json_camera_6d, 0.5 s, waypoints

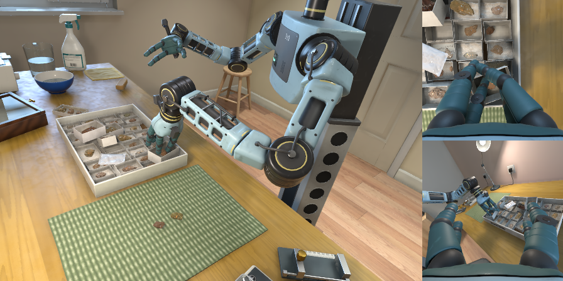R -162 -306 989, -12 62 -77, -95 15 26, 112, tips 19 -66 131, 19 66 131, -19 66 131, -19 -66 131. L -151 9 842, -32 57 76, 82 -23 52, 0, tips 19 -20 126, 19 -31 141, -19 -14 140, -19 17 141. Camera 531, 10 -84 -53
{"right": {"position": [-0.162, -0.306, 0.989], "rotation": [-0.275, -0.767, -0.579, -0.955, 0.145, 0.260], "gripper": 0.112, "thumb": [0.019, -0.066, 0.131], "index": [0.019, 0.066, 0.131], "middle": [-0.019, 0.066, 0.131], "ring": [-0.019, -0.066, 0.131]}, "left": {"position": [-0.151, 0.009, 0.842], "rotation": [-0.470, -0.789, 0.395, 0.822, -0.228, 0.522], "gripper": 0.000, "thumb": [0.019, -0.020, 0.126], "index": [0.019, -0.031, 0.141], "middle": [-0.019, -0.014, 0.140], "ring": [-0.019, 0.017, 0.141]}}

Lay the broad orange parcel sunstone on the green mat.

{"right": {"position": [-0.162, -0.306, 0.988], "rotation": [-0.274, -0.767, -0.580, -0.955, 0.144, 0.261], "gripper": 0.112, "thumb": [0.019, -0.066, 0.131], "index": [0.019, 0.066, 0.131], "middle": [-0.019, 0.066, 0.131], "ring": [-0.019, -0.066, 0.131]}, "left": {"position": [-0.146, -0.017, 0.824], "rotation": [-0.470, -0.790, 0.393, 0.823, -0.231, 0.520], "gripper": 0.000, "thumb": [0.019, -0.028, 0.119], "index": [0.019, -0.021, 0.139], "middle": [-0.019, 0.005, 0.135], "ring": [-0.019, -0.003, 0.136]}}
